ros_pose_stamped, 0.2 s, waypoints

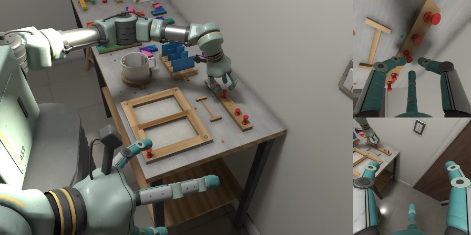R 405 -254 396, 79 39 -48, 36 -92 -16, 142, tips 0 -82 147, 71 41 147, -71 41 147. L 697 333 75, 36 6 -93, 25 96 16, 30, tips 0 23 146, 20 -11 147, -19 -12 147. Base. Camera 377 -488 790, 11 69 -72, 99 -16 1
right_pose: {position: {x: 0.4053, y: -0.2538, z: 0.3956}, orientation: {x: -0.851, y: -0.117, z: -0.486, w: 0.162}}
right_gripper: {position: 0.1421}
right_thumb: {thumb_x: 0.0000, thumb_y: -0.0818, thumb_z: 0.1467}
right_index: {index_x: 0.0707, index_y: 0.0408, index_z: 0.1467}
right_middle: {middle_x: -0.0707, middle_y: 0.0408, middle_z: 0.1467}
left_pose: {position: {x: 0.6969, y: 0.3334, z: 0.0750}, orientation: {x: 0.136, y: 0.973, z: 0.056, w: 0.176}}
left_gripper: {position: 0.0295}
left_thumb: {thumb_x: 0.0000, thumb_y: 0.0230, thumb_z: 0.1465}
left_index: {index_x: 0.0196, index_y: -0.0112, index_z: 0.1466}
left_middle: {middle_x: -0.0195, middle_y: -0.0116, middle_z: 0.1466}
base: {forward: 0.0000, left: 0.0000, turn_left: 0.000}

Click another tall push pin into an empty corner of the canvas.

right_pose: {position: {x: 0.4053, y: -0.2539, z: 0.3955}, orientation: {x: -0.851, y: -0.117, z: -0.485, w: 0.162}}
left_pose: {position: {x: 0.6970, y: 0.3326, z: 0.0717}, orientation: {x: 0.136, y: 0.973, z: 0.056, w: 0.176}}
left_gripper: {position: 0.0297}
left_thumb: {thumb_x: 0.0000, thumb_y: 0.0225, thumb_z: 0.1465}
left_index: {index_x: 0.0194, index_y: -0.0111, index_z: 0.1461}
left_middle: {middle_x: -0.0194, middle_y: -0.0112, middle_z: 0.1459}
base: {forward: 0.0000, left: 0.0001, turn_left: 0.000}
